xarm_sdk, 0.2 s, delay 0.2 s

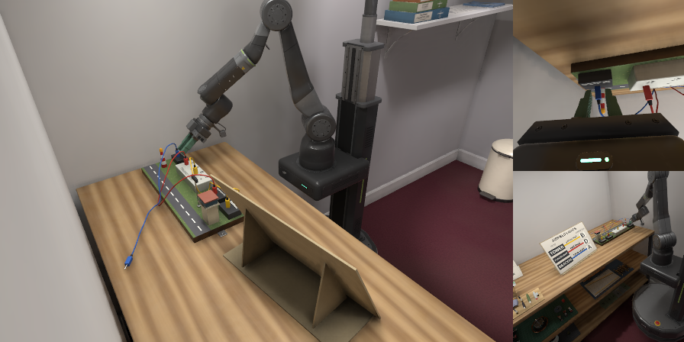R 546 -223 71, 75 -9 -65, 12 99 1, 25. Base. Camera 947 947 690, -45 -72 -52, -83 55 -4
arm.set_servo_cartesian([545.8, -222.8, 70.6, 179.4, 49.5, 172.5])
arm.set_gripper_position(191)
base.move(0.0, 0.0, 0.0)

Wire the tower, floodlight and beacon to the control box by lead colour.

arm.set_servo_cartesian([516.2, -207.6, 111.5, 163.4, 45.4, 155.3])
arm.set_gripper_position(245)
base.move(0.0, -0.1, 0.0)
